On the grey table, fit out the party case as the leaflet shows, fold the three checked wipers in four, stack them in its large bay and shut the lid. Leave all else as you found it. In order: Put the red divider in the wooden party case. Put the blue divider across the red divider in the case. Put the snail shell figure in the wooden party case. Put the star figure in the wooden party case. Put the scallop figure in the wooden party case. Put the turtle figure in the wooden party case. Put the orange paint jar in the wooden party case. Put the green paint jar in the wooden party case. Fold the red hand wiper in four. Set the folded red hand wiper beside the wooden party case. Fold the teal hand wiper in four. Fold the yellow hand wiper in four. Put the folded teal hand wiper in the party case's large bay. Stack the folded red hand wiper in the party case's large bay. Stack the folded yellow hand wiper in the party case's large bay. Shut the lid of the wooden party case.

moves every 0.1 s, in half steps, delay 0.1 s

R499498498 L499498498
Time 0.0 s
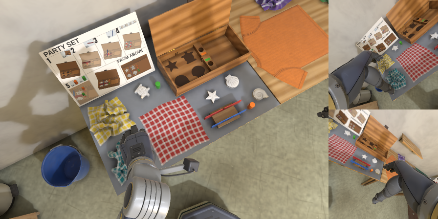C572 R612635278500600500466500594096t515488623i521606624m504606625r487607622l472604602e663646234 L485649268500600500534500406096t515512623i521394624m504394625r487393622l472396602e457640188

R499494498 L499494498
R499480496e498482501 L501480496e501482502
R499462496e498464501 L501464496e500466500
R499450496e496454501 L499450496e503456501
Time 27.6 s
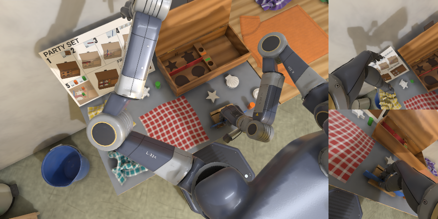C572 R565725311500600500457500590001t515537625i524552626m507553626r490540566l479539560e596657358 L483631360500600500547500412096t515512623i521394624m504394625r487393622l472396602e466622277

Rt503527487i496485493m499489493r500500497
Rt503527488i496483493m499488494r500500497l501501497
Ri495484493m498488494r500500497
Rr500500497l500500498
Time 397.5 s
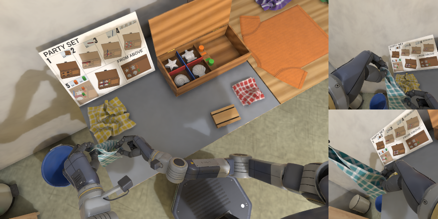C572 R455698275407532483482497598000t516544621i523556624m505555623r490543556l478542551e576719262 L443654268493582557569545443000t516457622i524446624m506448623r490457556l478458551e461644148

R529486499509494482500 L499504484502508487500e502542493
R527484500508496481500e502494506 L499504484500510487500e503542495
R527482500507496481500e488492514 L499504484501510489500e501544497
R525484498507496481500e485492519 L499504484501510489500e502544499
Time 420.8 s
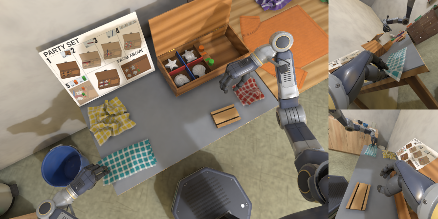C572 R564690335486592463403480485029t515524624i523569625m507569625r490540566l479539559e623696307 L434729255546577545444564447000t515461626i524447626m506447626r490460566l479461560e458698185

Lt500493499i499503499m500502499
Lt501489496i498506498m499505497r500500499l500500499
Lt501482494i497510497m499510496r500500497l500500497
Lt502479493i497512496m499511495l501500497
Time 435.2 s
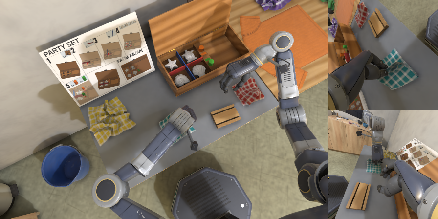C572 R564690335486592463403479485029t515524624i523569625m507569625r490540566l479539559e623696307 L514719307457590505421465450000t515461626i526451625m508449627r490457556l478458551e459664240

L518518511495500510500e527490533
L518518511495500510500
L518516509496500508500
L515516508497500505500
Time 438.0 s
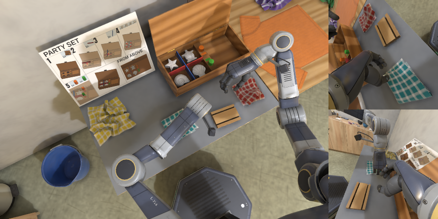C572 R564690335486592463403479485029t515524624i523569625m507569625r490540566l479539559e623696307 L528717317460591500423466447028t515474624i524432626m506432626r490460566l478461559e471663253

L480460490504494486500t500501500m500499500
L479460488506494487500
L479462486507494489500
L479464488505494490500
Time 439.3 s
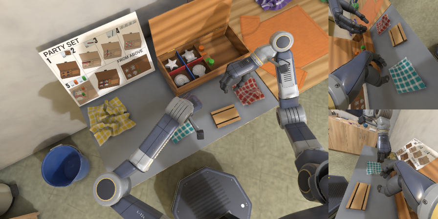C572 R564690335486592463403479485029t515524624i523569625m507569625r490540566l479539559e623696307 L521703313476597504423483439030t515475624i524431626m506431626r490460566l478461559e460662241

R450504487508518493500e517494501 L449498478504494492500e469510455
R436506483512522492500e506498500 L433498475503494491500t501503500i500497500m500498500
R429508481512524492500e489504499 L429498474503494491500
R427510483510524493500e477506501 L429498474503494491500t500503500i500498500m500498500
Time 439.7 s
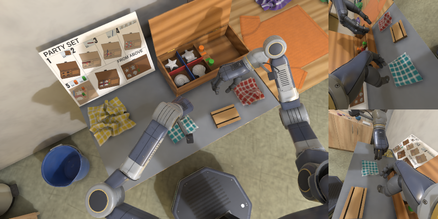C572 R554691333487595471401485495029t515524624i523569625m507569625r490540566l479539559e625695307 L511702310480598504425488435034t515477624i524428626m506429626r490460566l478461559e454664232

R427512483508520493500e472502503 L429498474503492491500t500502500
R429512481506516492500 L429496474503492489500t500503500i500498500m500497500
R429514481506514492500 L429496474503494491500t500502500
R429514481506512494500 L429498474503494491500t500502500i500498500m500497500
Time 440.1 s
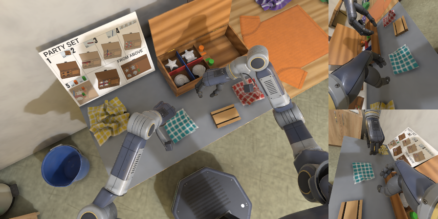C572 R538694330489597478401491510029t515524624i523569625m507569625r490540566l479539559e619695307 L495702305488599506428495431039t515480624i524426626m507426626r490460566l478461559e449669218

R429514481506512494500 L429498474501492491500i500498500
R429514481506512494500 L429498476501492491500t500503500i500497500m500498500e494514456
R429514481504512494500 L431498476503494491500t500502500i500498500e495510459
R429514481504512494500 L431496474503494491500t500503500i500498500m500498500
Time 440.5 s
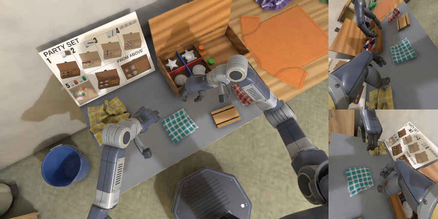C572 R523698326493598483402496518029t515524624i523569625m507569625r490540566l479539559e610694309 L480702300495600508431502427044t515482624i524424626m507423626r490460566l478461559e447674207

R429514481506514494500 L429498474503492491500
R429514481506514494500 L431500476503492491500t500502500i500498500m500498500
R429514481504512492500e446476502 L432504478503494491500
R431514482504512492500e444472501 L434512479504494492500t500502500i500498500m500498500
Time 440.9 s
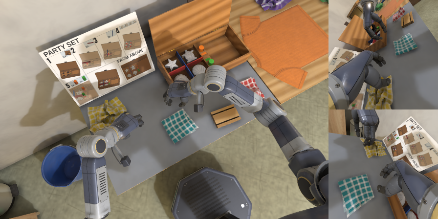C572 R507701322496599487404500528029t515524624i523569625m507569625r490540566l479539559e599691310 L464701295502599511436509424049t515485624i524422626m507421626r490460566l478461559e447677199

R431516482506512494500 L435520481504494494500
R432518478506512494500 L435524481504494494500t500502500i500498500m500498499e503510484
R433518475504512494500 L437526480504494494500
R435522473502512493500 L435528481505494496500t500502500i500498500m500498500
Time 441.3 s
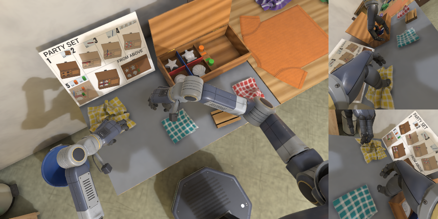C572 R491705318502600491407505536029t515524624i523569625m507569625r490540566l479539559e586685309 L450706290507599514440515422053t515487624i524420626m507419626r490460566l478461559e448681194

R435522473502512493500 L436528483505494496500
R435522473502512493500 L438526482505494496500t501502500i500498500m500498500
R437522474502512493500 L438526482503494495500e502500506
R439524473502512493500 L438526482503494495500t500502500e497492511
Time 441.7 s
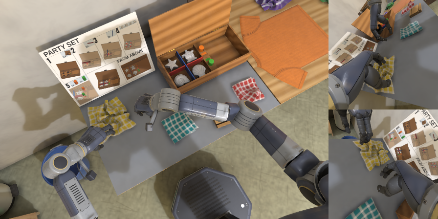C572 R476710313507599491411510545029t515524624i523569625m507569625r490540566l479539559e571681303 L435712287510598518444521420056t515489624i524418626m507417625r490460566l478461559e449684193

R442520476503512495500 L445522484505494496500i500499500
R452518480503510497500 L453518485505494496500t500501500m500499500
R464512484503506497500 L465514490
R477508488501504497500 L477510493502498499500
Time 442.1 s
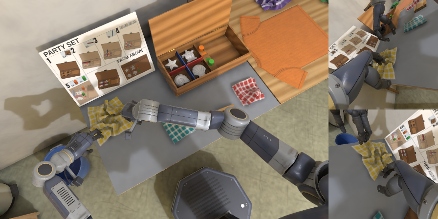C572 R463715308511599492416514552029t515524624i523569625m507569625r490540566l479539559e558675294 L422717283513597522449526418059t515490624i524416626m507416625r490460566l478461559e449683195

R489502493 L491504497
L499500498
hold
hold
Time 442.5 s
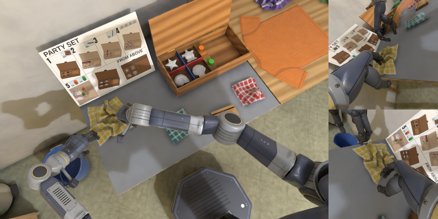C572 R460716306512599492417515554029t515524624i523569625m507569625r490540566l479539559e554673290 L419719282514596523450527418060t515490624i524416626m507416625r490460566l478461559e449683197

hold
hold
L504496501
hold
hold
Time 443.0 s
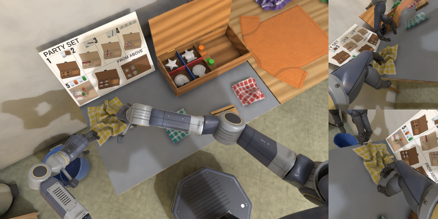C572 R460716306512599492417514554029t515524624i523569625m507569625r490540566l479539559e554673290 L419719283513596523450527418060t515490624i524416626m507416625r490460566l478461559e449682197

hold
R502506499 L504506501
R502512499 L504514501
R500522500 L503522503
R499526503 L503526503
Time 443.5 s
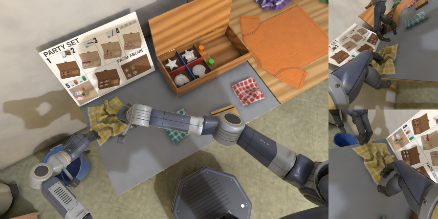C572 R459718306512599492417514554029t515524624i523569625m507569625r490540566l479539559e554673289 L419721283513596523449527418060t515490624i524416626m507416625r490460566l478461559e449683197

R499530503 L503528503
R499530503 L505530503
R498530501 L505530503
R498528501 L503528503
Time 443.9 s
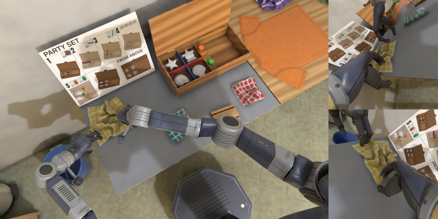C572 R458726307512599492417515554029t515524624i523569625m507569625r490540566l479539559e552675287 L419729284514596523450527418060t515490624i524416626m507416625r490460566l478461559e451686199

R500526500 L503526503
R503524501 L504524501
R504518499 L504516499
R504510499 L501510497
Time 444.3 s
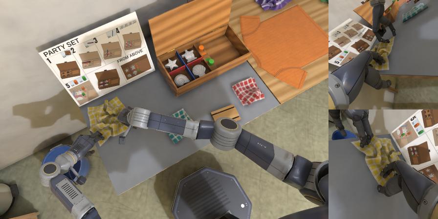C572 R458731308512599492417514554029t515524624i523569625m507569625r490540566l479539559e552676285 L420734285514596523449527418060t515490624i524416626m507416625r490460566l478461559e451688200

R504504499i500501500
Rm500501500
hold
Lm499501500
R506504498i501502501 L504500499e496494501
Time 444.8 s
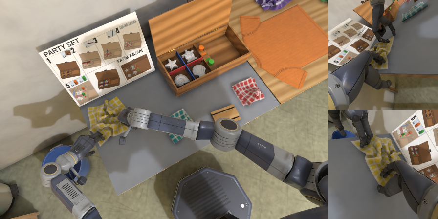C572 R457731307512599493417514554029t515524624i523568625m507569625r490540566l479539559e552677285 L419735284514596523450527418060t515490624i524416626m507415625r490460566l478461559e452688201

R508504493i501503501 L504500494
R513504488m499502501 L506502487500500500500t500501500i500499500m500500501
R518504477m500501501e516510516 L512502477502500499500
R524504469e521516519 L516504470503500497500t500502500i500498499
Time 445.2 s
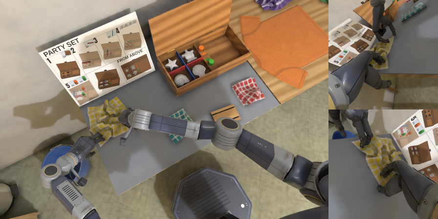C572 R458731306511599493417513554030t515524624i524569625m506570626r490540566l479539559e553678286 L420735283514596524450527418061t515491624i524415626m506414625r490460566l478461559e452688199

R527504466m500499500 L516504465505500496500t500501500i500499500m500501500
R527506466 L516504465505500496500t500502500i500499500m500501500
R525506467m500499499 L516504465503500497500t500501500
R525506467 L518504465503500497500t500502500i500499500m501500500
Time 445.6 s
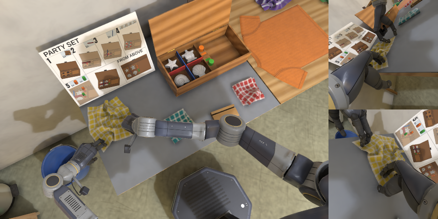C572 R463731298511599493417513554030t515524624i524570626m506569625r490540566l479539559e559683290 L423735275516595528451532419064t515492624i524414625m506413626r490460566l478461559e455694190

R527506466 L518504465503500497500t500501500
R527506466i500499500 L516504465503500497500t500502500i500499500m501500500
R527506466 L516504465504502499500t500501500i500499500e512510471
R525506467 L517504467504502499500t500502500i500499500
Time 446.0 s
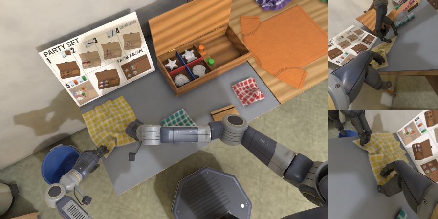C572 R468731291511599493417513554030t515524624i524570625m506569625r490540566l479539559e562687292 L427736268518593531451536420068t515494624i524412625m507411625r490460566l478461559e458698182

R525504467 L517504467503500497500t500501500i500499500m500501500
R525504467 L516504465503500497500t500501500i500499500
R525504467 L516504465503500497500t500501500m500501500
R527504466 L516504465505500496500t500502500i500499500m500501500
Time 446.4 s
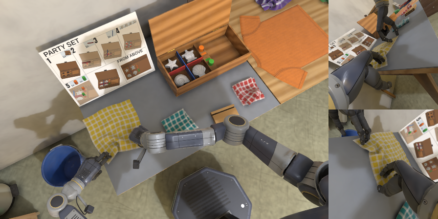C572 R472731285511599493417513554029t515524624i524569625m506569625r490540566l479539559e564690292 L429737262520592534452539421070t515495624i524410625m506410625r490460566l478461559e461700178

R527504466e509508503 L518506465505502496500
R526504464 L518504465503502497500i499498500m500500501
R526506464500500500500 L517504467503500497500t500501500m500501500
R526506464 L517504467503500497500t500502500m500501500
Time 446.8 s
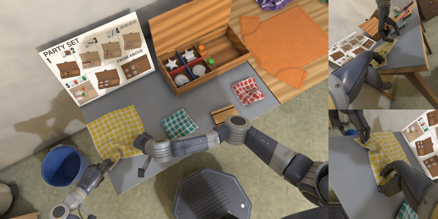C572 R476731278511599493417513554029t515524624i524569625m506569625r490540566l479539559e566692292 L433737255522590537453543423073t515496624i523408625m506408626r490460566l478461559e466704173

R527504466 L516504465504502499500e518508477
R526504464501500497500 L516504465504502499500i501500500m500501500e518506477
R526504464 L517506467503500497500t500501500m500501500e521508481
R525504467 L517506469503500497500m500501500
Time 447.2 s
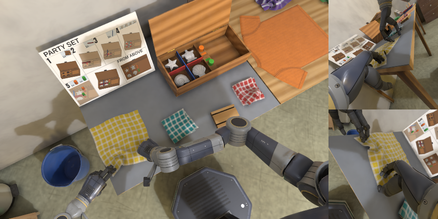C572 R481731271510599494417512554029t515524624i524569625m506569625r490540566l479539559e568695292 L436738248524588541454547425076t515498624i523407625m506407625r490460566l478461559e471706168

R517504480 L512504479
R508504491 L506502492i500502501
hold
hold
R510504486500500500500i500501501 L506504487502500499500t500501500
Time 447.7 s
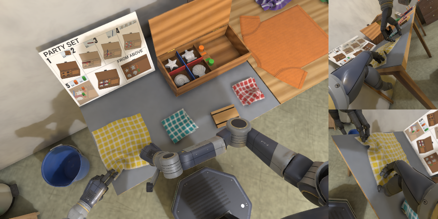C572 R483731268510599494417512554029t515524624i524569625m506569625r490540566l479539559e569696291 L437738245525587542454549426077t515499624i524406625m506407625r490460566l478461559e474708166

R517506476 L511504475503500497500m500501500
R522506470500500500500 L515506468503500497500
R523506467 L515506468506502498500t500501500i500502500m501500500
R521506468 L515506468506502498500
